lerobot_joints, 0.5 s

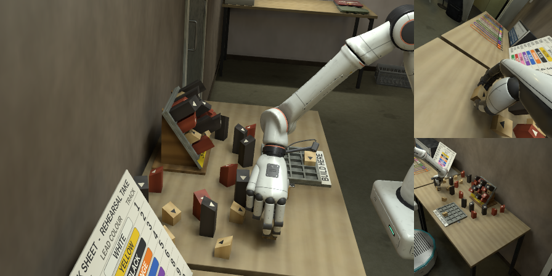R joints 5 22 119 36 59 -141, 516 95 38, 0 1 -100, 15 99 1, 37, tips 21 35 177, 34 93 178, 9 93 179, -14 57 94, -30 55 84. Torso joints 508. Base. Camera 698 1163 814, 1 -90 -44, -100 -4 6
{"j1.pos": 5.3, "j2.pos": 22.0, "j3.pos": 118.8, "j4.pos": 36.2, "j5.pos": 58.8, "j6.pos": -141.0, "grip.pos": 27, "thumb_x.pos": 21.5, "thumb_y.pos": 35.2, "thumb_z.pos": 177.2, "index_x.pos": 33.8, "index_y.pos": 93.1, "index_z.pos": 178.4, "middle_x.pos": 9.1, "middle_y.pos": 93.2, "middle_z.pos": 178.6, "ring_x.pos": -13.9, "ring_y.pos": 57.2, "ring_z.pos": 94.2, "little_x.pos": -30.2, "little_y.pos": 55.5, "little_z.pos": 84.3, "t1.pos": 508.1, "forward.pos": 0.0, "left.pos": 0.0, "turn_left.pos": 0.0}

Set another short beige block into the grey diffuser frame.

{"j1.pos": 5.5, "j2.pos": 20.3, "j3.pos": 118.9, "j4.pos": 34.7, "j5.pos": 60.2, "j6.pos": -140.0, "grip.pos": 14, "thumb_x.pos": 24.5, "thumb_y.pos": 74.3, "thumb_z.pos": 164.5, "index_x.pos": 30.8, "index_y.pos": 73.8, "index_z.pos": 172.7, "middle_x.pos": 7.7, "middle_y.pos": 74.7, "middle_z.pos": 170.7, "ring_x.pos": -13.8, "ring_y.pos": 57.0, "ring_z.pos": 86.1, "little_x.pos": -29.2, "little_y.pos": 56.6, "little_z.pos": 77.7, "t1.pos": 508.2, "forward.pos": -0.2, "left.pos": -0.2, "turn_left.pos": 0.0}
